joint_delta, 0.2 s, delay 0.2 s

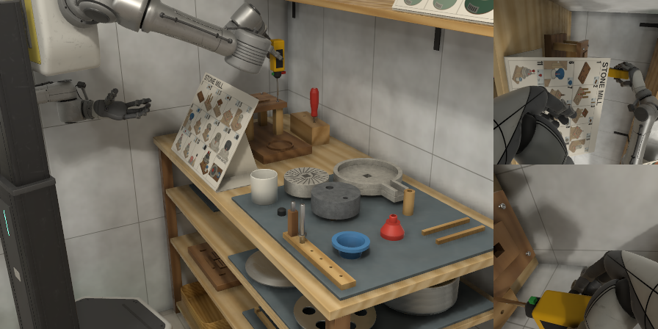R joints 54 40 -60 98 24 -51 -7, 779 -108 1113, 67 -28 -69, 37 93 -2, 36, tips 14 23 134, 26 74 135, 7 75 135, -11 75 132. L joints -41 13 -15 132 101 -39 40, 296 62 1035, 20 -85 49, -84 11 53, 104, tips 9 10 133, 25 -112 135, 6 -113 135, -11 -113 131. Torso joints 888. Base. Camera -583 -1577 1520, 59 72 -37, 76 -65 -3

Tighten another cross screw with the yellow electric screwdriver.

R510519496510537523470485t506546481i497476492m499488496r501493498 L499500500500502499497500t500500500i500500500m500500500 B500500500
